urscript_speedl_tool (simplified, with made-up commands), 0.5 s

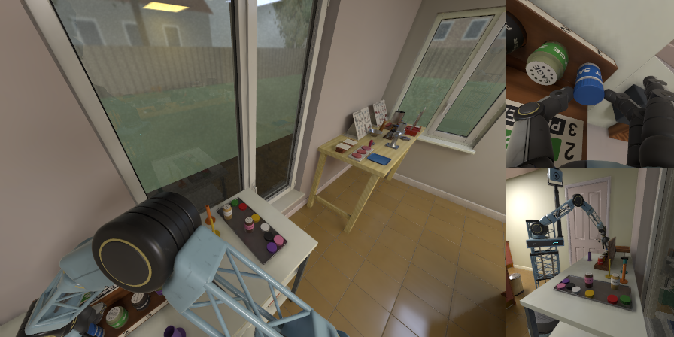R -590 809 153, -29 95 8, -33 -2 -94, 51, tips 0 -40 176, 30 101 174, 0 34 177, -30 94 176. Base. Camera 929, 0 57 82, 100 0 0

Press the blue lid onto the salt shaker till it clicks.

speedl(in_tool([0.008, -0.001, 0.022, 0.00, 0.00, 0.00]), a=5)
rq_move(199)
set_thumb([0.000, 0.040, -0.013])
set_index([0.000, -0.005, 0.001])
set_middle([0.000, -0.056, -0.023])
set_ring([0.000, 0.006, -0.001])
set_base([0.000, 0.000, 0.000])
